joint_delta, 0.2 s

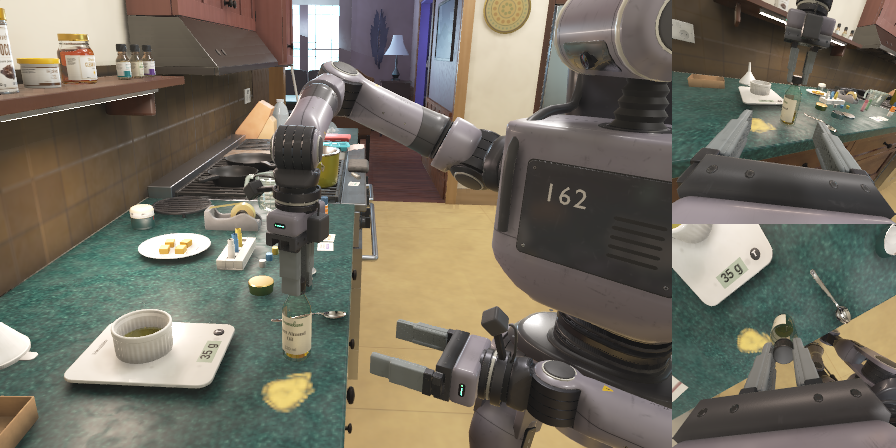R joints -49 128 46 104 -69 77 108, 433 -312 133, 0 -2 -100, -92 -38 1, 27. L joints 49 20 -84 104 -39 -12 -90, 397 -144 85, 35 -94 0, -94 -35 0, 85. Torso joints 420. Camera 858 239 468, -64 -70 -33, -74 67 2

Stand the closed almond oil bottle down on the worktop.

R480494513499487499504473 L497498502496498503500501 T501
